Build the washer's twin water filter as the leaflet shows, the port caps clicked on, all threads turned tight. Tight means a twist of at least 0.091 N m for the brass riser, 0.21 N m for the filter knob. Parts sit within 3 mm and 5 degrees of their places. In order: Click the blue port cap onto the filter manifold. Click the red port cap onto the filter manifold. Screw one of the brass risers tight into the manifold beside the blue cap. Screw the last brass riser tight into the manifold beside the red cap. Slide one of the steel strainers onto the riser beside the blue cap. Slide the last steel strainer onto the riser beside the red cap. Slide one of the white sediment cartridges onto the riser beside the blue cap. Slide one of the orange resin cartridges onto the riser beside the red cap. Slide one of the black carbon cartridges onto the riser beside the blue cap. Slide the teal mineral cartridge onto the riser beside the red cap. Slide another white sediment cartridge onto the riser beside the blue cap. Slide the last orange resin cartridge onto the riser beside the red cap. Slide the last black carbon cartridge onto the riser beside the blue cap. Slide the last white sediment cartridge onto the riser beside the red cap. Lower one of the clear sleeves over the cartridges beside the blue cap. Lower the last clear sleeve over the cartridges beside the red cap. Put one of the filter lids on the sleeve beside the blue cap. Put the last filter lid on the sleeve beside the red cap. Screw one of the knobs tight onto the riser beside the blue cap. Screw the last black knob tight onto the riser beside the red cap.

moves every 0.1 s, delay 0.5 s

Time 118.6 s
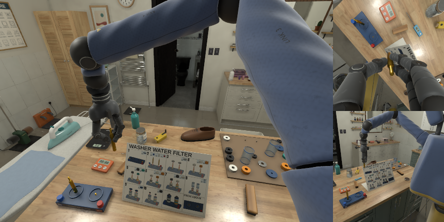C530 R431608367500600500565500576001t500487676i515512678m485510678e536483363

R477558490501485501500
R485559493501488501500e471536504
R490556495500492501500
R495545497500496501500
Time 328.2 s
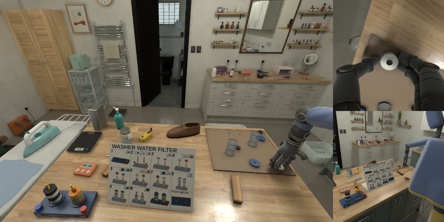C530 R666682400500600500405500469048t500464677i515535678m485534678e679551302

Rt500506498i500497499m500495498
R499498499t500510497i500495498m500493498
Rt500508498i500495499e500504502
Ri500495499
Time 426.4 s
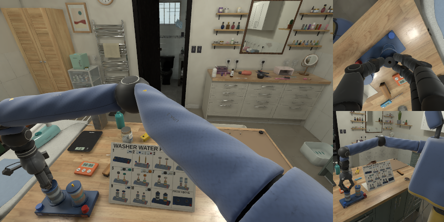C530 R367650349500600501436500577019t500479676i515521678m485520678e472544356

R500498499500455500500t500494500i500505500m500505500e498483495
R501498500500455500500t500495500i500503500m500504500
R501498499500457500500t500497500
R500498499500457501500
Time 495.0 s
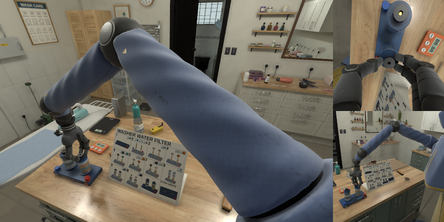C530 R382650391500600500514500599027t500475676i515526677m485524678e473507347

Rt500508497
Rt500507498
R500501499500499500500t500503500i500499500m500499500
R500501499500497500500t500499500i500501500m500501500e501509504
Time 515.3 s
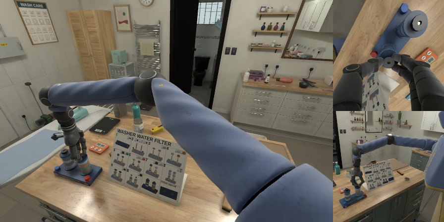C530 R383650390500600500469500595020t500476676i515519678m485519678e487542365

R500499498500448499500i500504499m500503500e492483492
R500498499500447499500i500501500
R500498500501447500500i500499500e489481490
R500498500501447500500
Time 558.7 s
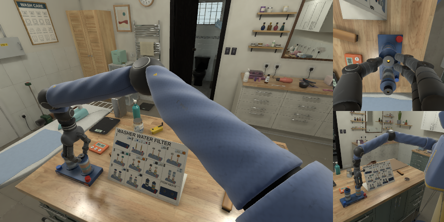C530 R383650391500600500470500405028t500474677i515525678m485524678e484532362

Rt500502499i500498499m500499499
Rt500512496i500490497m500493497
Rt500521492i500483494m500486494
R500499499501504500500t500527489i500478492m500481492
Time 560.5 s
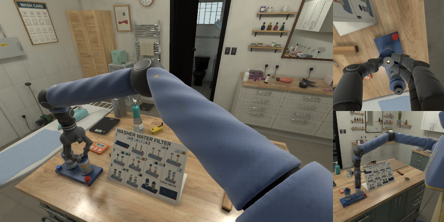C530 R383650391500600500435500424017t500476676i515516677m485516677e484534363

Rt500498500i500502500m500502500
Rt500497500i500503500m500503500
Rt500497500i500504500m500504500
Rt500493500i500510500m500510500
Rt500495500i500511500
R500499499t500499500i500511500
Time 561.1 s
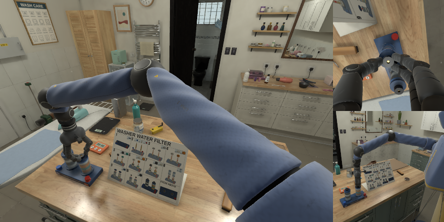C530 R383650391500600500434500425021t500474677i515518678m485518678e484534363

Rt500502500
Ri500501500
R500499499501498500500i500497500
R500499499501495500500
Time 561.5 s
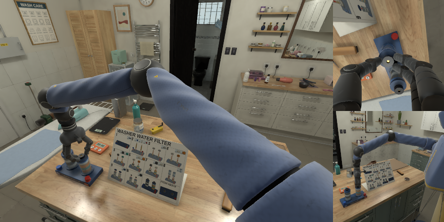C530 R383650391500600500434500425035t500468677i515526678m485525678e484534363

R500498499500488500500
R501498499500481500500t500504500i500497500m500496500
R500498499500478500500t500505500i500495500m500495500
R501498500500478500500t500505500m500499500
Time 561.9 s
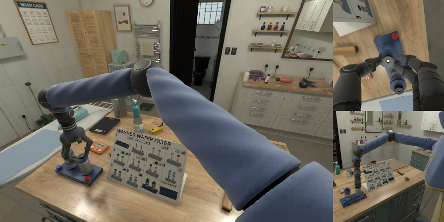C530 R383650391500600500435500424037t500470677i515531678m485528678e484534363

R501498500500486500500t500501500i500499500m500498499e497495497
R501499499t500505498i500498499m500495498
Rt500505498i500498499m500495499
R500500499t500507498i500496499m500494499
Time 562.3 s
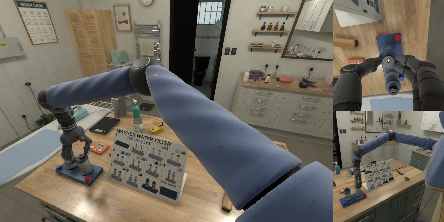C530 R383650391500600500460500409031t500473677i515527678m485528679e484532362

Ri500496499
Rt500507498i500496499m500496499
Rt500507498i500495499m500496499
R500499498500501500500t500508498i500495499m500496499
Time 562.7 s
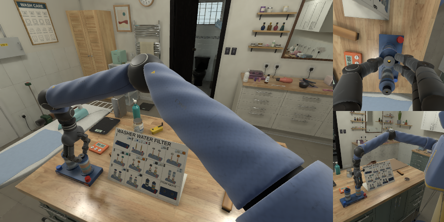C530 R383650391500600500467500406026t500476676i515524677m485524677e483530361

R500499498500504500500t500509497i500494499m500495499
R500499498500509500500t500510497m500495499
R500499498500514500500t500511496i500493498m500494498
R500499497500518500500t500512496i500492498
R500499497500519500500t500513495i500491497m500494498
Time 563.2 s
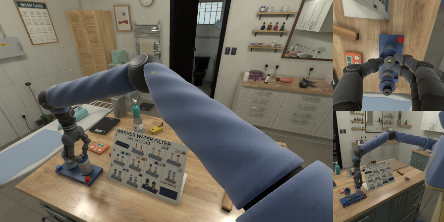C530 R383650391500600500467500406022t500477676i515523677m485520677e483530361

R500499498500519500500t500514495m500493498
R499499498500516500500t500514495i500492497
R498499498500512500500t500514495m500491498
R498499498500508500500t500515494i500491497m500490497
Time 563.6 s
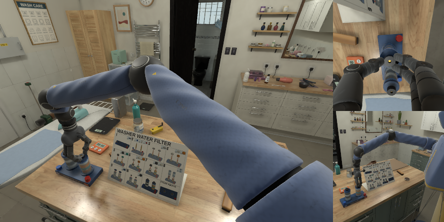C530 R383650391500600500449500414019t500478676i515521677m485519677e484532362

hold
R498499499t500517494i500490497m500489496
hold
Rt500513495i500492497m500491497
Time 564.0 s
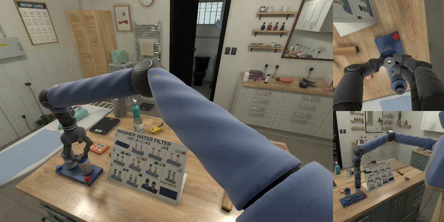C530 R383650391500600500431500427018t500479676i515520677m485520677e485535363

Rt500504498i500497499m500497499
Rt500499500i500501500m500501500
Rt500498500i500502500m500502500
Rt500497500i500504500m500504500
Rt500496500i500504500m500505500
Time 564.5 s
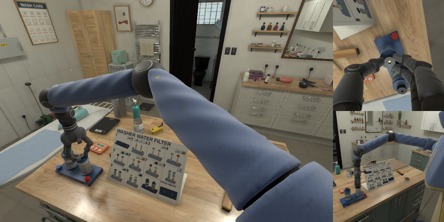C530 R383650391500600500430500429019t500478676i515520677m485520677e485535363

Rt500495500i500505500m500506500
Rt500495501i500505501m500505501
hold
Rt500499500
Ri500502501
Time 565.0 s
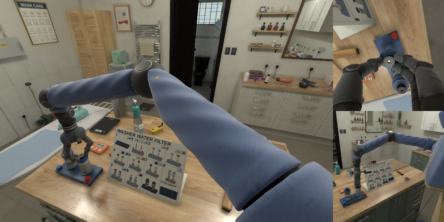C530 R383650391500600500429500430026t500475676i515524677m485523677e485536363

R500499498500498500500
R500499498500495500500m500502500
R500499499500487500500m500501500
R499499499501479500500t500504500i500496500m500496500e493493495
R499498499501476500500i500494500
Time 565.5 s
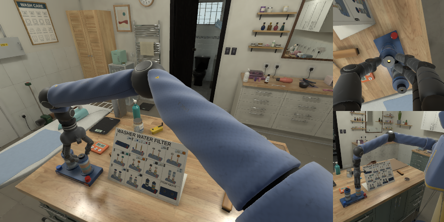C530 R383650391500600500429500430035t500470677i515528678m485527678e485536363

R500497498500477500500t500504500i500499499m500501500
R501498499500486500500t500501500i500497499m500499499
Rt500506498i500492497m500494498
Rt500515495i500486496m500487497
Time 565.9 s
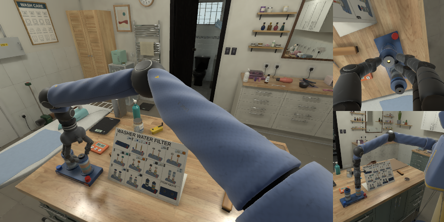C530 R383650391500600500440500420036t500471676i515529679m485529678e484533362

R500500499t500523490i500482494m500482494
Rt500522490i500484494m500485494
Rt500523491i500481494m500487496
Rm500489497
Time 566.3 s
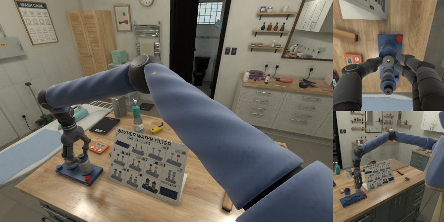C530 R383650391500600500463500407031t500473677i515527678m485527678e484531362

hold
R500499497500504500500t500523490
R500499497500509500500
R500499497500514500500
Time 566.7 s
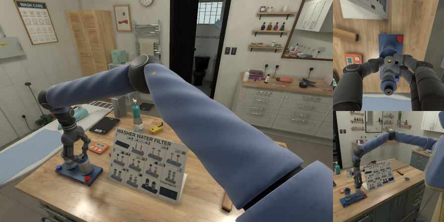C530 R383650391500600500463500407018t500478675i515522677m485516676e483531361

R500499497500518500500
R500499497500520500500
R499499498500520500500
R499499498500517500500
R498499499500512500500i500485494m500487495
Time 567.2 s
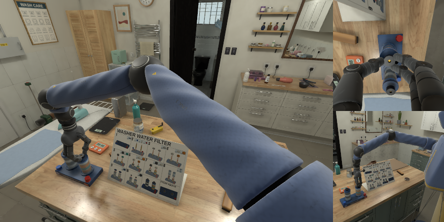C530 R383650391500600500452500412018t500478676i515521677m485516676e484532362

R498499499500507500500
hold
hold
Rt500517493i500489496m500489496
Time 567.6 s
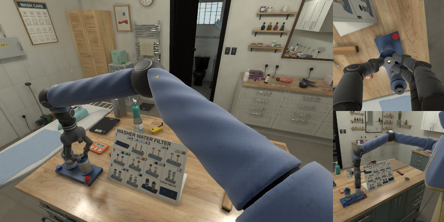C530 R383650391500600500429500429017t500478675i515518677m485519676e485535363

Rt500506498i500496499m500496499
Rt500499500i500501500m500501500
Rt500498500i500502500m500502500
Rt500497500i500503500m500503500
Rt500497500i500504500m500504500
Rt500495500i500506500m500506500
Ri500507501m500505501
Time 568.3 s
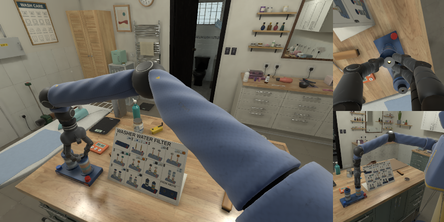C530 R383650391500600500427500431020t500477676i515519677m485520677e485536364

Rt500498501i500505501m500504501
Ri500502501
hold
R500499499500499500500e495498497
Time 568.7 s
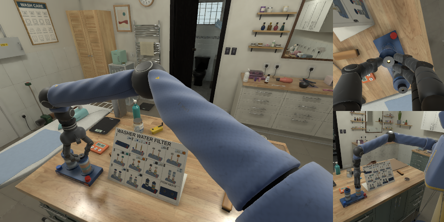C530 R383650391500600500427500432029t500473676i515524677m485524677e485536363

R500499499500496500500e495498497
R499499498501488500500t500499500
R500499499501480500500t500505500i500496500m500497501
R500498499500476500500i500495500m500496501
R500498499500478500500t500506500i500499500m500501500
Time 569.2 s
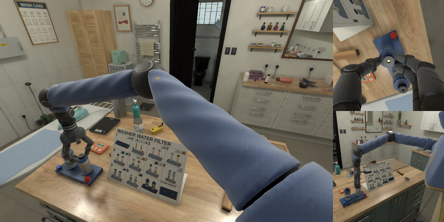C530 R383650391500600500427500432034t500471677i515528678m485527678e485535363

R500498499500487500500t500501499i500498499m500498499
R501498499500495500500t500508497i500492497m500493497
R501499499t500516494i500485496m500485496
R501500499t500525490i500478493m500481494
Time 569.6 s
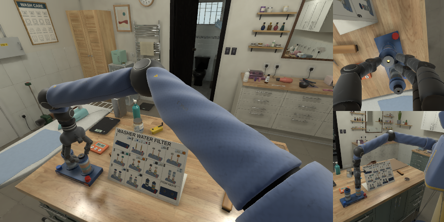C530 R383650391500600500443500418033t500473677i515529679m485527678e484532362

Rt500525489i500476492m500485495
Rt500525489i500474491
Rt500525489i500473491
R500500498501501500500
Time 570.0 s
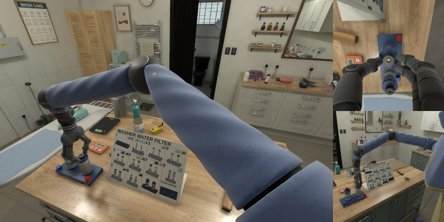C530 R383650391500600500458500409029t500475676i515529679m485523677e484531362

R501500498502505500500
R500499497501509499500t500524489i500483494m500489496
R500499497501514499500
R500499497501518500500
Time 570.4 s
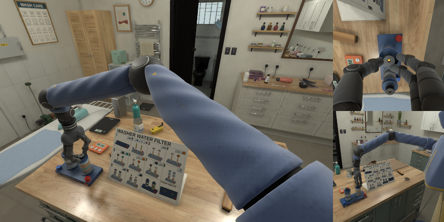C530 R383650391500600499458499409022t500477676i515530679m485514675e484532362

R500499497500520500500
R500499497500519500500
R499499498500516500500i500485495m500487495e497505499
R498499498500513500500e495499497
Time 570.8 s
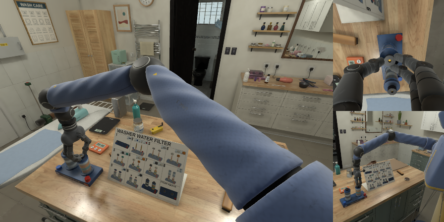C531 R383650391500600500450500414017t500479675i515523677m485515675e484533362

R498499498500508500500i500487495m500484494
hold
hold
Rt500512495i500493498m500492497
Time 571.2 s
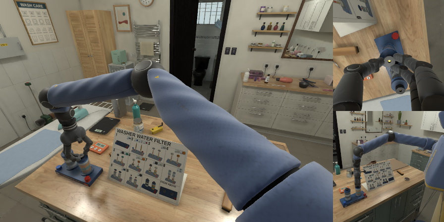C530 R383650391500600500429500430017t500479675i515521677m485517676e485535363

Rt500499500i500499500m500499500
Rt500499500i500502500m500501500
Rt500498500i500503500m500503500
Rt500498499i500503499m500504500
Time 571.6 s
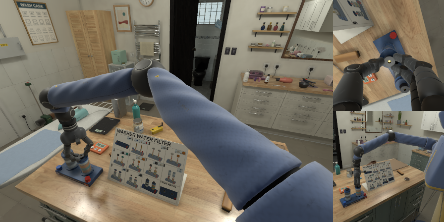C530 R383650391500600500424500435017t500479675i515521677m485517676e485534363

Rt500498499i500503499m500504500
Rt500498500i500503500m500503500
Ri500501500
hold
R500499499500498500500i500501501m500502501
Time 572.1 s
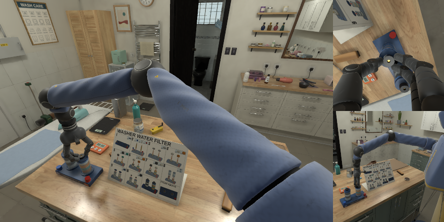C530 R383650391500600500423500436024t500475676i515524677m485520676e485535363

R500499499500492500500t500498501i500502501m500504502
R500498499501484500500m500505502
R500498498501478500500t500503501i500497501m500498502
R500498497500477500500t500504500
R500498498500482500500t500505500i500496500m500495500
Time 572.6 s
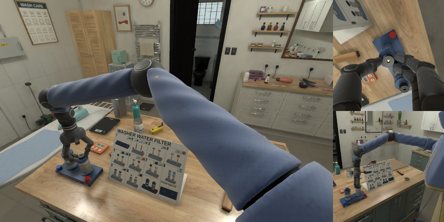C530 R383650391500600500423500436029t500473676i515526677m485523676e485535363

Rt500500499i500495500m500494500
R500499499500498500500t500499500i500495500m500494500
R500500499i500495500m500494500
Ri500499500m500494500
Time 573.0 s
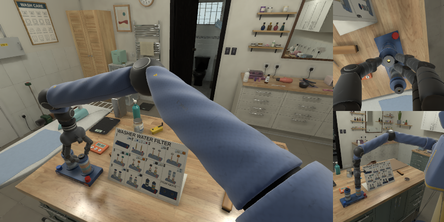C530 R383650391500600500442500418030t500473677i515526678m485525678e484531362

Rm500494500
Rt500507498i500495498m500496498
Rt500518494i500486495m500488495
R500500499500503500500t500528488i500478491m500481490
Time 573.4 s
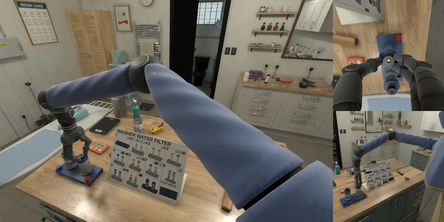C530 R383650391500600500452500412023t500473677i515521678m485517679e484531362

R500499498500507500500t500522491i500481493m500484493
R501499498500512500500t500519492i500483494m500488495
R501499498500516500500t500522491i500481493m500486494e496505499
R500499498500519500500t500525489i500479491m500483492
R500499498500520500500t500527488i500478491m500480491
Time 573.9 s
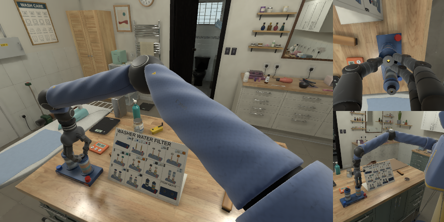C530 R383650391500600500452500412019t500475676i515520678m485514678e484531362

R500499499500518500500
R500499500500514500500
R499499500500510500500i500481492m500478490
hold
